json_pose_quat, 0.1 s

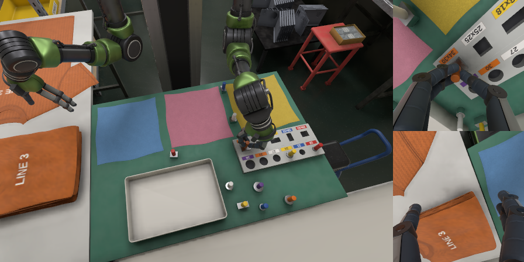R 258 -498 149, 0 0 -100, 34 94 0, 126, tips 0 -75 146, 12 74 147, -12 74 147. L 524 151 56, -5 -6 -100, 73 68 -7, 2, tips 0 9 145, 12 -7 146, -12 -11 146. Base. Camera 758 -100 707, -45 11 -89, 23 97 0
{"right": {"position": [0.258, -0.498, 0.149], "rotation": [0.002, 0.175, 0.985, 0.000], "gripper": 0.126, "thumb": [0.000, -0.075, 0.146], "index": [0.012, 0.074, 0.147], "middle": [-0.012, 0.074, 0.147]}, "left": {"position": [0.524, 0.151, 0.056], "rotation": [0.010, -0.402, -0.915, 0.035], "gripper": 0.002, "thumb": [0.000, 0.009, 0.145], "index": [0.012, -0.007, 0.146], "middle": [-0.012, -0.011, 0.146]}, "base": [0.000, 0.000, 0.000]}

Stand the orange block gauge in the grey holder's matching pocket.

{"right": {"position": [0.257, -0.498, 0.149], "rotation": [0.001, 0.175, 0.985, 0.000]}, "left": {"position": [0.524, 0.151, 0.055], "gripper": 0.000, "thumb": [0.000, -0.004, 0.139], "index": [0.012, 0.002, 0.142], "middle": [-0.012, 0.004, 0.140]}}
